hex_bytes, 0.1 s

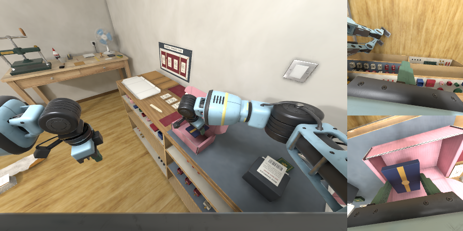R 126 466 429, 33 91 25, -60 0 80, 74. L -279 400 219, 0 100 1, -50 -1 87, 0. Base. Head 0 41. Camera 584, 0 66 75, 100 0 0

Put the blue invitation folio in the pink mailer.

8657FC90A8008008005B6800800800800800800FFE800800800800800
